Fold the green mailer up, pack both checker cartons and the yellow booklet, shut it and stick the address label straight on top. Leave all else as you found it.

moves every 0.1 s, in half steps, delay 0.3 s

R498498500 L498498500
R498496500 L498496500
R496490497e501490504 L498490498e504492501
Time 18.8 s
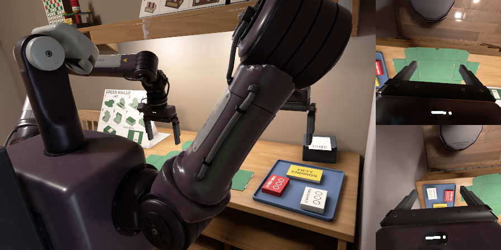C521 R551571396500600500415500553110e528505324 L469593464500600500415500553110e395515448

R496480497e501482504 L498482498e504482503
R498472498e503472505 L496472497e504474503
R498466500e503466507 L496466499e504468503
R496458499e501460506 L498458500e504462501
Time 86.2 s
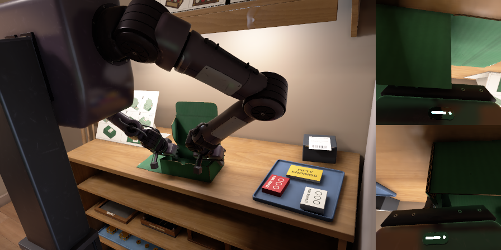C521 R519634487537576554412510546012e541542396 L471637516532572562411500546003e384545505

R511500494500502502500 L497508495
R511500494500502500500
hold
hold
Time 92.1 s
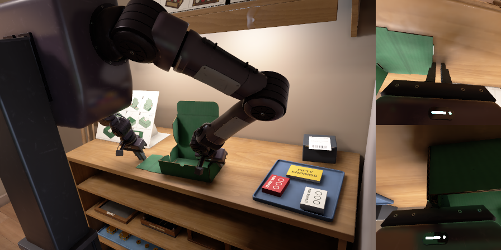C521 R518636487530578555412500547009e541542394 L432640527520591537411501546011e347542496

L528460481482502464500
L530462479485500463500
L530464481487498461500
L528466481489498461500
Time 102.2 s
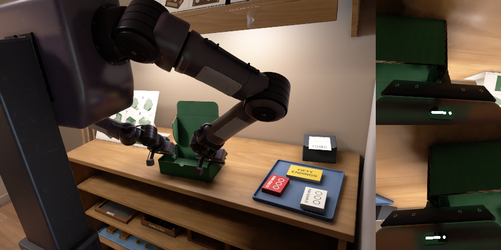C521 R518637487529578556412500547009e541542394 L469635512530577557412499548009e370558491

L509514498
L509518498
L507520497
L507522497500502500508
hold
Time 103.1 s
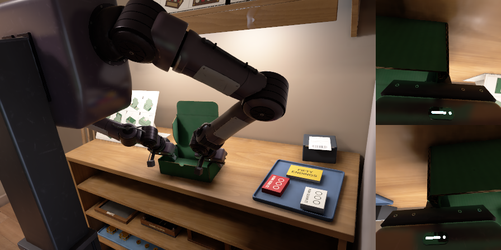C521 R518637487529578556412500547009e541542394 L469636512529577556412499547010e371559490

hold
R500512498505500497540 L507514497502500498540
R496508497505500497540 L505510497502500498540
R494506497504500499540 L503506496502500498540
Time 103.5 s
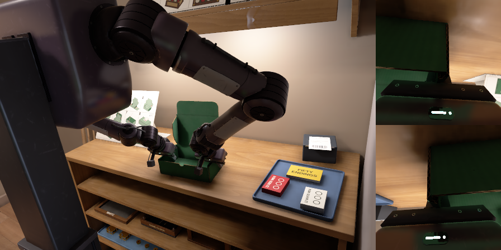C521 R518637487529578556412500547009e541542394 L469636512529577556412500547010e371559490

R493498497504498499540 L501500494502500498540
R488480486505498497540 L497480485502500498540e497488514
R484458475505500497540 L489458473502500498540
R480434466502502498531e519468475 L484436466505500497534
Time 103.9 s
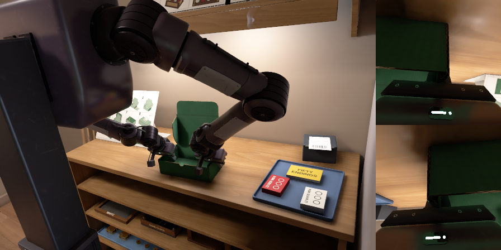C521 R518636487529578556412500547018e541542394 L469637512529578556411500546010e370559490

R481426460e522462470 L476428463502500498500
R496434457500502500500 L468430476500498500500
R515450452498504502500 L456440494498498502500
R543468445493506505500 L442450518493500503500
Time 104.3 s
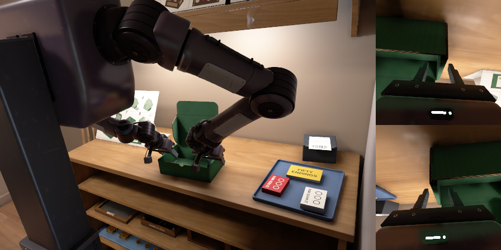C521 R515628482530577556412500547055e544538389 L467628507530577556412500547050e368556493

R565482437491508506500 L428460535491500504500e400496449
R575494437489508506500 L430470538493500505500e414502437
R581502438489508506500 L443476532495500503500e439508436
R586510443489510506500 L466488520497500504500e469508460
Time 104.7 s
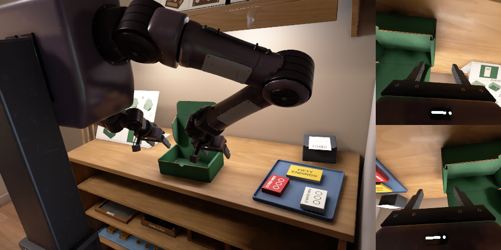C521 R518617472530579554413499549078e548528378 L458614506529579554411501546070e356552493

R588518445488510508500 L488494508
R589522448488510508500
R589520450488510508500
R574516455489508506500 L498500500
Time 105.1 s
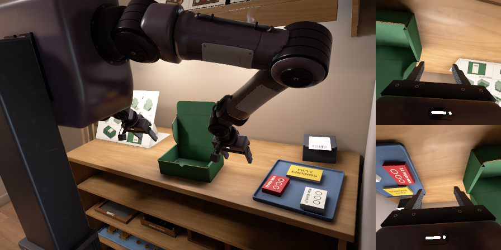C521 R536616458529584545416500555078e549517367 L445609513527582551412500547070e341552481

R555510466491506504500
R530506479
R507502493498502500500
hold
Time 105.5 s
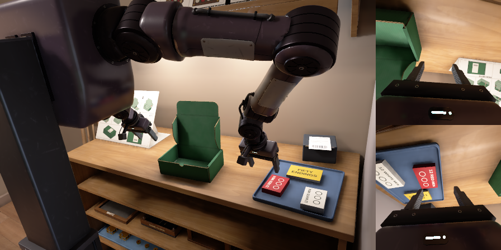C521 R555621447527590535420500561078e548511362 L446609513526582551412499547070e341552481

hold
hold
R498498500
hold
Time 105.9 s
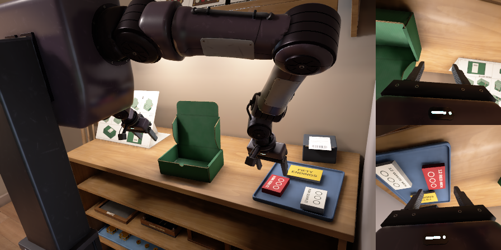C521 R559622445526591533422500562078e548511362 L446609513526582551411499547070e341552482

L494500499
hold
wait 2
R508522501
R518546503500498500500
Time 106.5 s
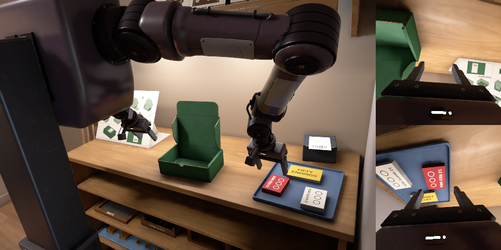C521 R560622445526591533422500562078e548511362 L445609513526582551411499547070e341552481

R518552501
R514548501
R506540499
R500532500e501520518
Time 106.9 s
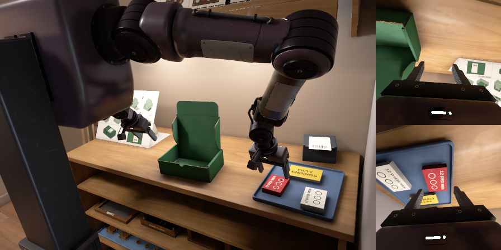C521 R562627445526591533421500562078e548514364 L445609513526582551411500547070e341552481

R496518499e502508513
hold
hold
hold
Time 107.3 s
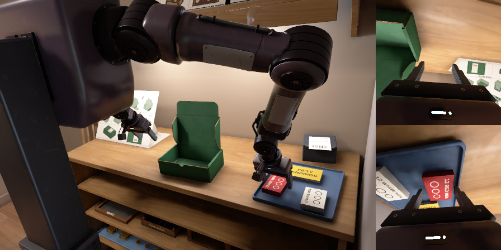C521 R564637446526591533421500561077e548519368 L445609513526582551411500547070e341552481

R498508500498500498460
R498508500498500498460
R498508500498500498460
hold
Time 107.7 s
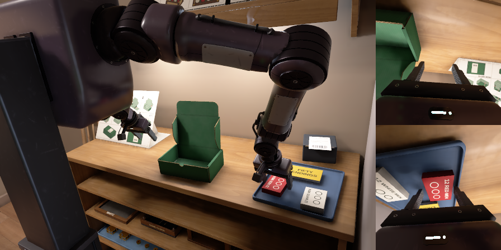C521 R564637446525591534421499561078e548519368 L445609513526582551412500547070e341552481

R505506493494500497460
R508506491494502497490
R506502491496502497490
R506484491496502497490
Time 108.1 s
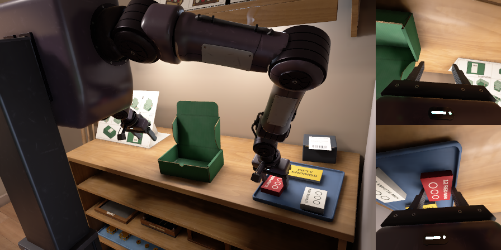C521 R563637447524590535421498561063e548519368 L445609513526582551411500546070e341552481

R503460494
R493440503500500498500
R480440506
R456450516500496500500
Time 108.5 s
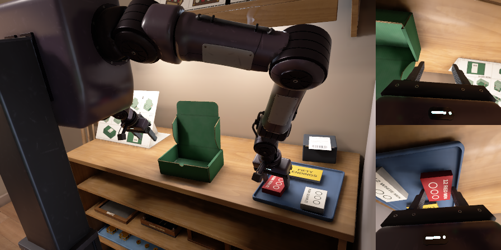C521 R564636446525591534421499561063e548518368 L445609513526582551411500547070e341552481

R432462526500494500500
R416472535500492500500
R407478538500490500500
R403478539500490500500
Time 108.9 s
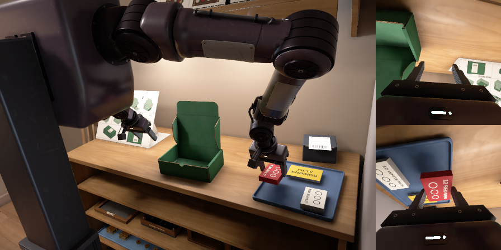C521 R559624447525591534420500560063e548513364 L445609513526582551411500547070e341552482

R403478539500492500500e504530542
R403482539500492500500e504532554
R405486541500492500500
R404490543500494500500
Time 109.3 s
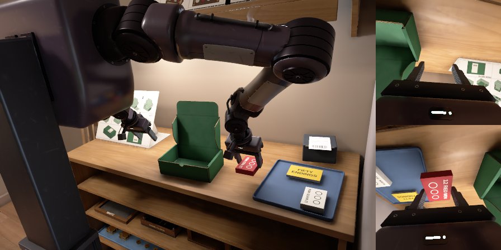C521 R540619456523591535416500555063e549517368 L445609513526582551411499547070e341552481

R406494545500496500500
R406498545
R406498545500498500500e469558590
R406498545500496500500e461556590
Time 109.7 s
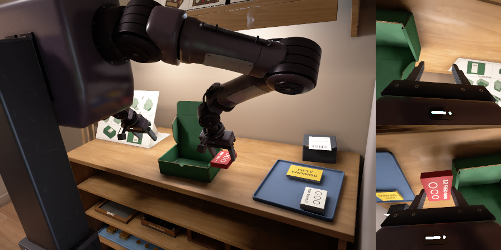C521 R519616465521591537413500550063e549525381 L445609513526582551411499547070e341552481

R412498548e451554588
R425502553500498500500
R443506556
R458510561
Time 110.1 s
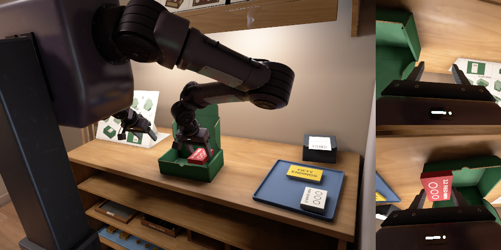C521 R498616476520591537412500548063e542538400 L445609513526582551411500547070e341552482

R470512563
R478510561
R483508550
R489504528
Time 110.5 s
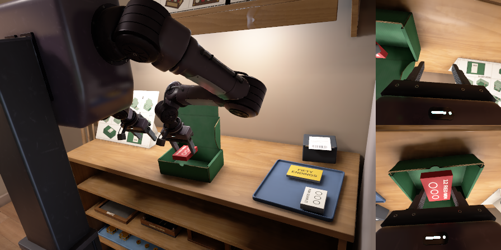C521 R485617489520591537412500547063e531547415 L445609513526582551411500546070e341552482

hold
hold
hold
hold
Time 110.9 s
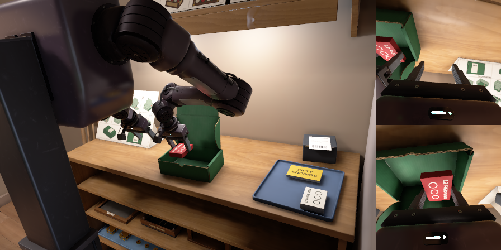C521 R481620500520591537412500547063e525548424 L445609513526582551411500547070e341552482

hold
R503498496
Re506492503
R503498496
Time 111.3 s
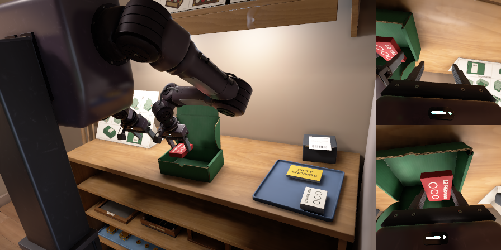C521 R481620500520591537412500547063e526548423 L445609513526582551411500547070e341552482

hold
hold
hold
R500526498
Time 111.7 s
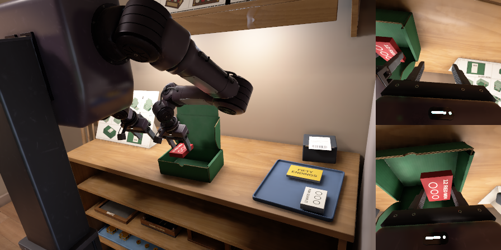C521 R481620500520591537412500547063e526547424 L445609513526582551411500547070e341551482

R501554496
R499566496
R499564496e496500509
R499550496
R500532498
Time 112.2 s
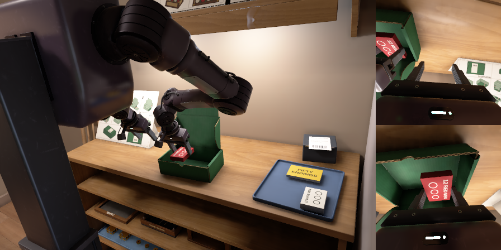C521 R482626500520591537412500547063e526547423 L445609513526582551411500547070e341551482

R498516498
hold
R501504494
hold
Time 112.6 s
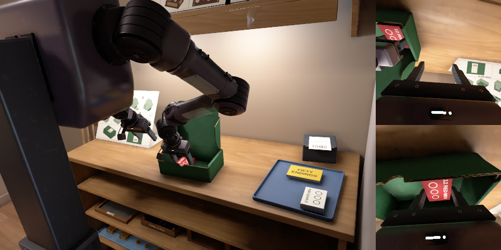C521 R482637500520591537412500547063e525548425 L445609513526582551411500547070e341552481

R501504494498500498515
hold
hold
hold
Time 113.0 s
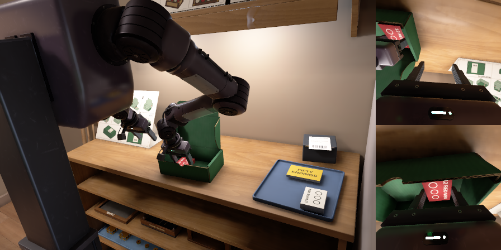C521 R481637500519591538412499547063e525548424 L445609513526582551411500547070e341552481

hold
hold
R498494498
R494474489
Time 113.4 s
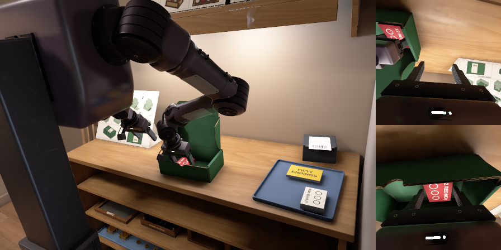C521 R482638500520591537412500547078e525548424 L445609513526582551411500547070e341552481

R492450480
R487430471e511500484
R488422465
R507430461500500500500
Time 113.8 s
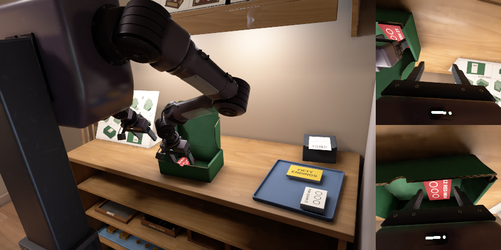C521 R481634498520591537412500547078e525548424 L445609513526582551411500547070e341552481

R530448457
R556470450
R580486444e561462434
R589494439500502500500e565448425
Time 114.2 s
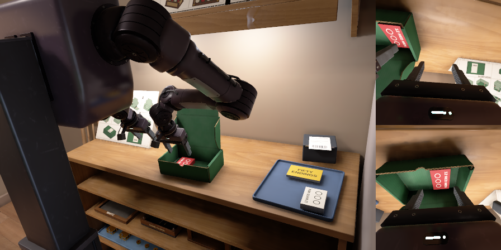C521 R481619491520591538412500547078e528549418 L445609513526582551411500547070e341552482

R589494439e556444417
R586494441e547440413
R584496441e537436411
R584498443500502500500
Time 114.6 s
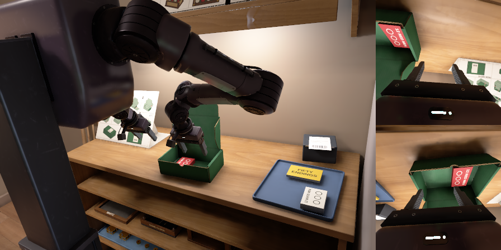C521 R498616479520591537412500548078e540542404 L445609513526582551412500547070e341552481

R586498443
R586502441500502500500
R584504441
R584506443500502500500
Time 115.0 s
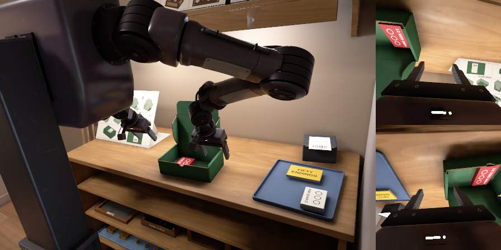C521 R517615466520591537413500548078e548528384 L445609513526582551411500547070e341552481

R584508441
R584510441500502500500
R582510440500504500500
R582510442
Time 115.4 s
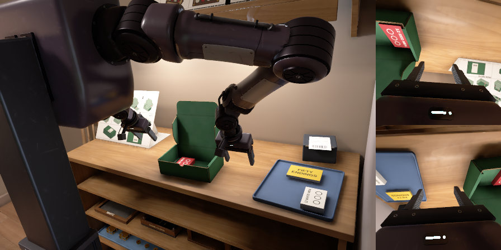C521 R536616453521591537413500550078e549516367 L445609513526582551411500547070e341552481

R582510442500502498500
R584510441500502498500
R584510441500502500500
R582508442500504500500
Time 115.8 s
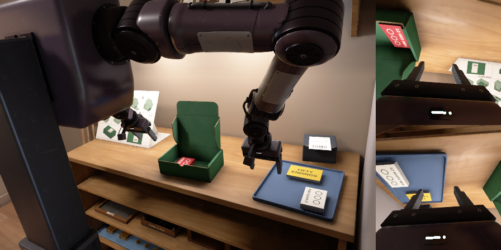C521 R556619440521591536414500551078e547506358 L445609513526582551411500547070e341552481

R580508444
R568508452
R552504463500502500500
R526500479
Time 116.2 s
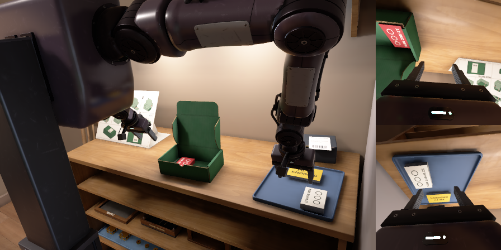C521 R575621427522591536415500553078e545501354 L445609513526582551411499547070e341552481

hold
hold
hold
hold
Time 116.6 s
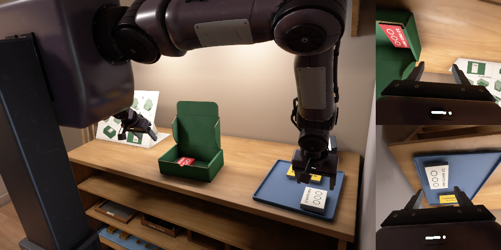C521 R584622420522591536416500554078e545501353 L445609513526582551411499547070e341552481

hold
R496498499
R494498501
hold
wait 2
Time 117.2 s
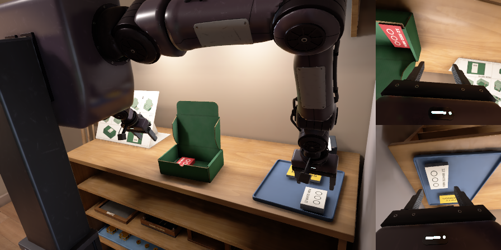C521 R584622420522591536416500554078e545501353 L445609513526582551411499547070e341552481

R501522504
R504546511
R504552511
R502544509
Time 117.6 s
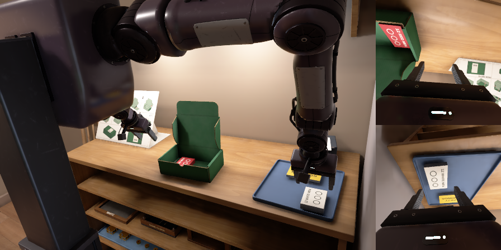C521 R584623421523591536416500554078e545501353 L445609513526582551411500547070e341552481

R499538504
R496530499
R496516497
hold
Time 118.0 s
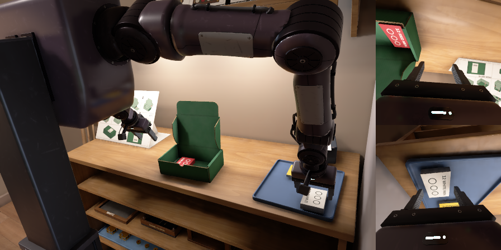C521 R585634423522591535416500554078e547509358 L445609513526582551411499547070e341552481

hold
hold
R498496500500500498460
R498496500500500498460
R498498500500500500460
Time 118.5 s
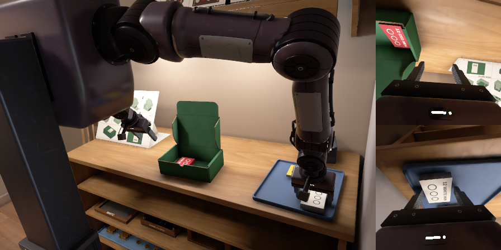C521 R585638423522591535416500554078e547513360 L445609513526582551411499547070e341552481

hold
hold
R496498499500500500460
R496498499500500500490
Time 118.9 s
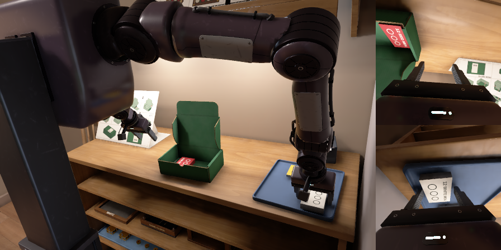C521 R585638423523591535416500554072e547512360 L445609513526582551411499547070e341552481

R496498499500500500490
R496486499500500500490
R496462499
R498444502
R491442504
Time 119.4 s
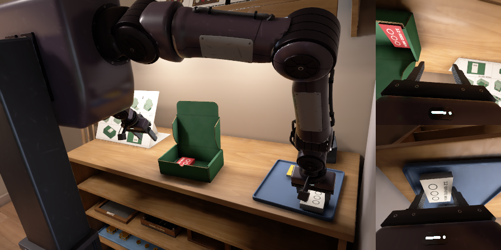C521 R585637423523591535416500554063e547512360 L445609513526582551411499547070e341552481

R473450515500498500500
R449462531
R431474544500498500500
R417482552
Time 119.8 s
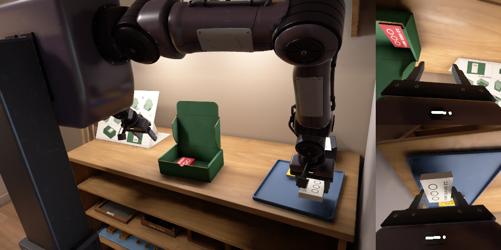C521 R584626424523591535416500554063e546506356 L445609513526582551411499547070e341552481

R410484554502498500500
R410486556502496500500
R412486555
R410486554500498500500e511528530
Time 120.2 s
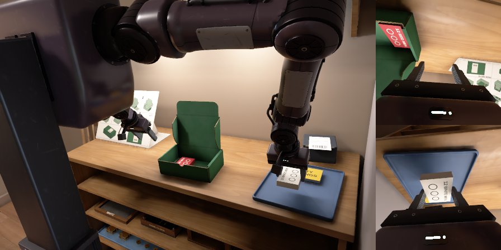C521 R568622434522591536415500552063e546504355 L445609513526582551411499547070e341552481

R410486554500498500500
R412486557500496500500
R409488552
R411486552500498500500
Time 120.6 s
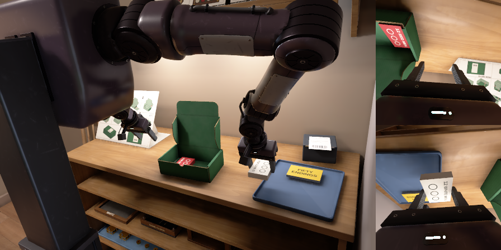C521 R548619447521591537414500551063e547509360 L445609513526582551411499547070e341552481

R411488552
R409492552500498500500
R407496550e493556578
R408496548500498500500e486556585
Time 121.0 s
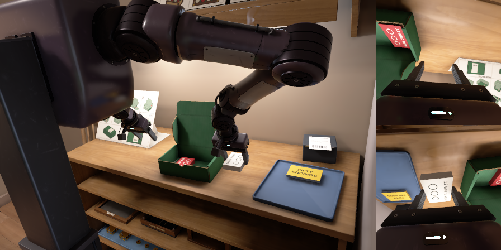C521 R529616459520591537413500549063e549518370 L445609513526582551411499547070e341552481

R412498548e476560585
R419500550500498500500e468558584
R439504554e468544575
R469510559
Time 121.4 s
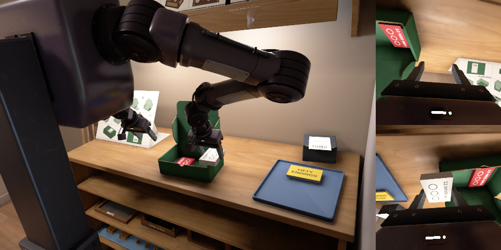C521 R509616470520591537412500548063e548530386 L445609513526582551411499547070e341552482

R493514558
R506514554
R509508540
R503502517
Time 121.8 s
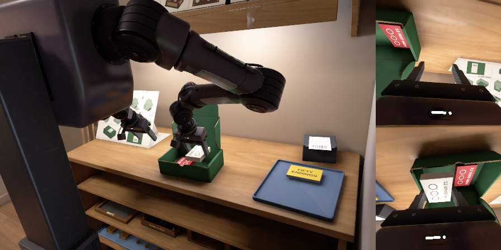C521 R498618483520591537412500547063e541540403 L445609513526582551411500547070e341552482

hold
hold
hold
hold
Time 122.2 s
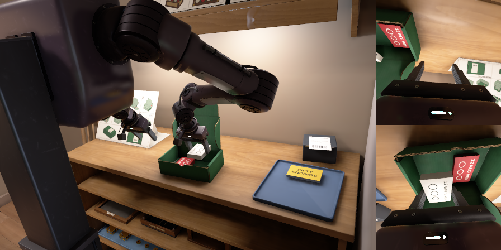C521 R500620490519591537412500547063e538542408 L445609513526582551411500547070e341552482

hold
R503500496
hold
hold
hold
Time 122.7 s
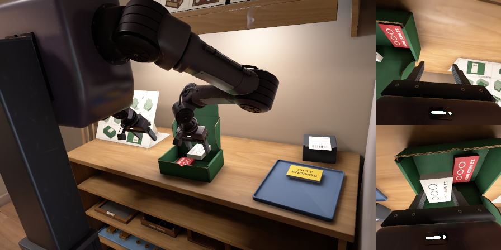C521 R500620490519591537412500547063e538542408 L445609513526582551411500547070e341552482

R500526498500500498500
R500554498
R498564500e495506507
R498564500e494506511
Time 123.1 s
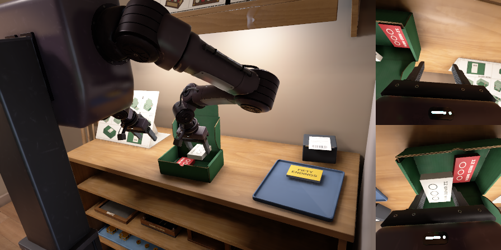C521 R500620490520591537412500547063e539542408 L445609513526582551411500547070e341552482

R498550498e492506509
R498532498
R498514498
hold
